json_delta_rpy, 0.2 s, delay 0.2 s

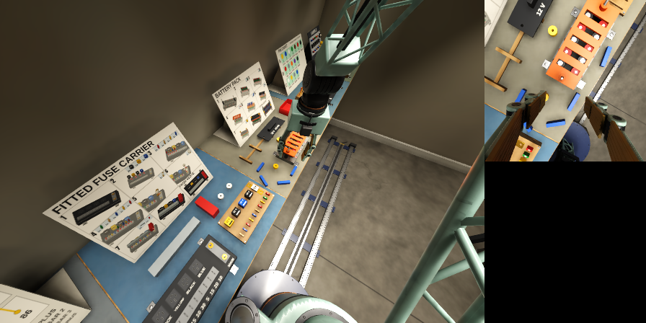R 549 327 958, 2 0 -100, 38 -92 1, 86. Base. Camera 41 252 1513, 50 34 -80, 57 -82 0

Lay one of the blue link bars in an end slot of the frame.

{"arm": {"position": {"x": -28.8, "y": -7.3, "z": -19.9}, "rotation": {"roll": 0.0, "pitch": 0.3, "yaw": 6.0}}}
